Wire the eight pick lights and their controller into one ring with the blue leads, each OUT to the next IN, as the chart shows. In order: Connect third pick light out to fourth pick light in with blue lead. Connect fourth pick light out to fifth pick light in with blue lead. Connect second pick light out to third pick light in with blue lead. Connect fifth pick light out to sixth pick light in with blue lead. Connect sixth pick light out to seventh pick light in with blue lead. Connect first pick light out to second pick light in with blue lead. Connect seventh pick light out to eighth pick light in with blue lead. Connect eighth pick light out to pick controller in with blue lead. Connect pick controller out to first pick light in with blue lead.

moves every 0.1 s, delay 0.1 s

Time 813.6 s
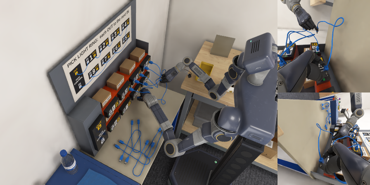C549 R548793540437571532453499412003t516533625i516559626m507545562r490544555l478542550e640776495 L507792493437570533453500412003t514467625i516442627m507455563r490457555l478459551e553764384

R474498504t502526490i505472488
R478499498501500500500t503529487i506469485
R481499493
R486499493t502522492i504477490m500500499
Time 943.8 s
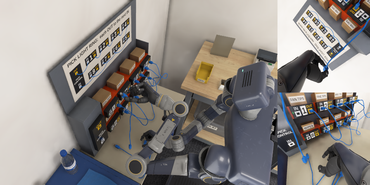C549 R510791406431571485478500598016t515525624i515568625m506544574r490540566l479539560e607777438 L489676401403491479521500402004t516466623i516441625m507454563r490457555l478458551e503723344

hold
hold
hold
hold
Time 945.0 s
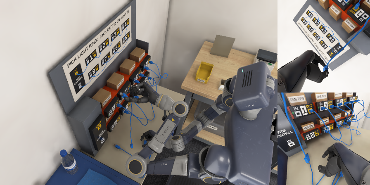C549 R510791406431571485478500598016t515525624i515568625m506544574r490540566l479539560e607777438 L489676401403491479521500402004t516466623i516441625m507454563r490457555l478458551e503723344

hold
hold
hold
hold
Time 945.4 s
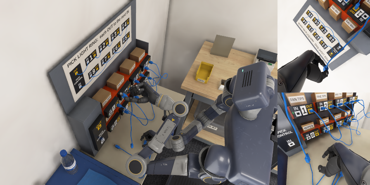C549 R510791406431571485478500598016t515525624i515568625m506544574r490540566l479539560e607777438 L489676401403491479521500402004t516466623i516441625m507454563r490457555l478458551e503723344

hold
hold
Lt499488496i502513495
hold
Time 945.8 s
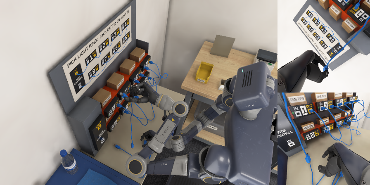C549 R510791406431571485478500598016t515525624i515568625m506544574r490540566l479539560e607777438 L489676401403491479521500402004t516466623i516441625m507454563r490457555l478458551e503723344

hold
hold
hold
hold
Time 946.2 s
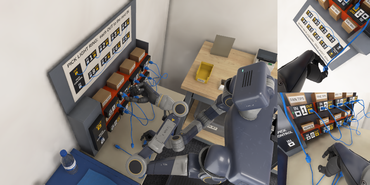C549 R510791406431571485478500598016t515525624i515568625m506544574r490540566l479539560e607777438 L489676401403491479521500402004t514466623i516441624m507454563r490457555l478458551e503723344

Lt502488496
hold
hold
hold
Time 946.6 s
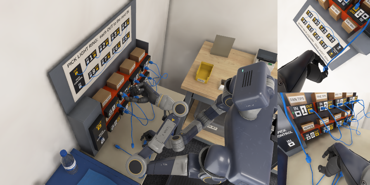C549 R510791406431571485478500598016t515525624i515568625m506544574r490540566l479539560e607777438 L489676401403491479521500402004t514467623i516441624m507454563r490457555l478458551e503723344

hold
hold
hold
hold
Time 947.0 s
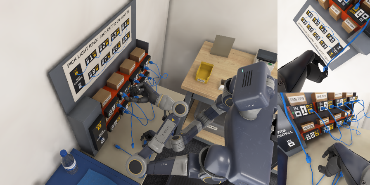C549 R510791406431571485478500598016t515525624i515568625m506544574r490540566l479539560e607777438 L489676401403491479521500402004t514467623i516441624m507454563r490457555l478458551e503723344

hold
Lt503488496
hold
hold
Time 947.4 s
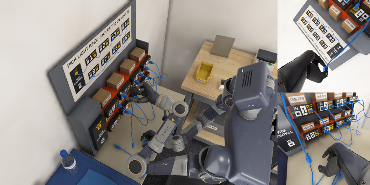C549 R510791406431571485478500598016t515525624i515568625m506544574r490540566l479539560e607777438 L489676401403491479521500402004t515467623i516441624m507454563r490457555l478458551e503723344

hold
hold
hold
hold
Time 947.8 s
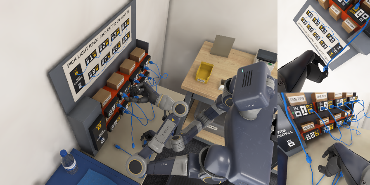C549 R510791406431571485478500598016t515525624i515568625m506544574r490540566l479539560e607777438 L489676401403491479521500402004t515467623i516441624m507454563r490457555l478458551e503723344

hold
hold
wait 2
Re502502496
Re505503492
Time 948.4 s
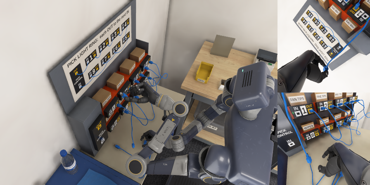C549 R510791406431571485478500598016t515525624i515568625m506544574r490540566l479539560e607777438 L489676401403491479521500402004t515467623i516441624m507454563r490457555l478458551e503723344

Re507503490
Re507503491
hold
hold
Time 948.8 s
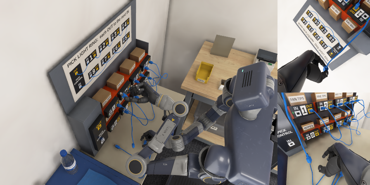C549 R511791406431571485478500598016t515525624i515568625m506544574r490540566l479539560e610778435 L489676401403491479521500402004t515467623i516441624m507454563r490457555l478458551e503723344

hold
hold
hold
hold
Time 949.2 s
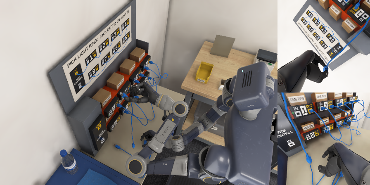C549 R510791406431571485479500598016t515525624i515568625m506544574r490540566l479539560e610778434 L489676401403491479521500402004t515467623i516441624m507454563r490457555l478458551e503723344

hold
hold
hold
R494500498498497501500t500503500i500498500
R487501497496494501500t501507499i501494499m500500498r500501498l500500499
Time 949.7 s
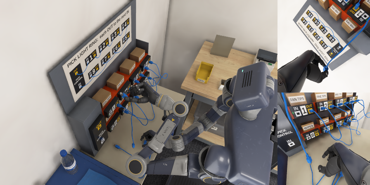C549 R510791406431570484478500598016t515525624i515568625m506544574r490540566l479539560e610778434 L489676401403491479521500402004t515467623i516441624m507454563r490457555l478458551e503723344

R482501497495492501500t500501500i500499500m499500500r500501500l501500500
R481500497495491501500m500500501
R484500497497494501500m500500501r500500501l500500501
R487500496
